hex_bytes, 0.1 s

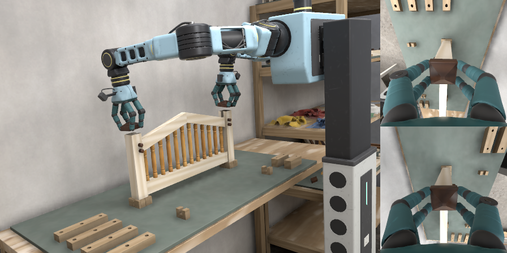R 136 191 1535, -10 100 0, 73 7 -68, 43, tips 19 -29 130, 19 31 131, -19 31 131, -19 -29 131. L -215 194 1174, 10 99 1, -73 7 68, 43, tips 18 29 130, 19 -31 131, -19 -31 131, -19 29 131. Base. Camera 485, -1 18 98, 100 8 0

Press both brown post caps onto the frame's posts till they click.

80E8048278397BE803BEB80080080080080080080080080080080080080680B82583B7CD801BEB800800800800800800800800800800800800800800800
